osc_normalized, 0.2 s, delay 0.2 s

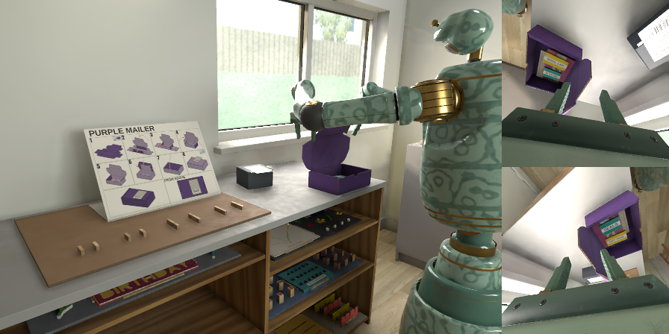R 637 -163 225, 13 41 -90, -97 26 -2, 56. L 614 155 229, 23 -36 -90, 92 38 9, 56. Base. Camera -395 1175 440, 79 -57 -23, -59 -81 1

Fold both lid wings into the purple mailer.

[0.000, 0.000, 0.000, 0.000, 0.002, 0.007, -0.02, -0.001, 0.007, -0.002, -0.002, 0.007, 0.003, -0.01, 0.000, 0.000, 0.000]
